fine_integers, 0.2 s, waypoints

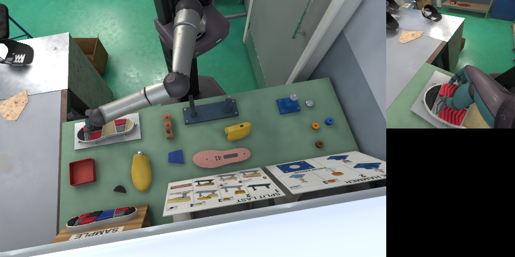R 99 -642 902, 3 -57 -82, -93 29 -23, 22, tips 16 21 124, 16 71 126, 7 45 63, -10 43 56, -22 41 51. Base. Camera 779 -410 1999, -32 15 -93, 56 83 -6
9929,-64157,90191,15394,-22597,7293,2161,1606,2146,12434,1570,7140,12576,659,4474,6271,-990,4305,5611,-2181,4140,5095,0,0,0

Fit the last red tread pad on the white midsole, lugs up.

9934,-64134,90186,15391,-22605,7291,773,1604,2241,12436,1565,7040,12575,661,4476,6263,-1012,4251,5574,-2144,4140,5092,2,5,0
